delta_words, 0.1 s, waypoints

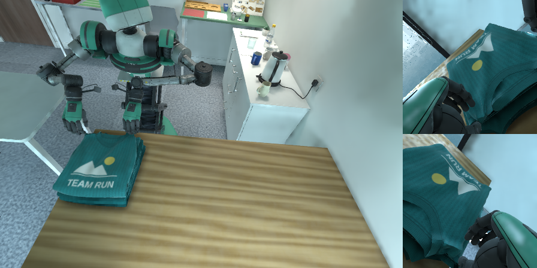R -493 703 583, -1 100 0, 6 0 -100, 28, tips 15 26 124, 21 69 125, 4 69 125, -13 70 122, -28 72 109. L -278 706 602, -1 99 -12, 12 12 99, 26, tips 15 -27 124, 21 -68 125, 4 -68 125, -13 -69 121, -28 -72 109. Base. Camera 829, 8 76 64, 99 -10 0

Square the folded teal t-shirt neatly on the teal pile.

R down 7 near 5 tipnear 1 close 2t500500500i500499500m500499500r500500500l500499500 L right 3 down 7 near 4 tipaway 0 close 3t500499500i500500500m500501500r500502500l500501500 B500500500
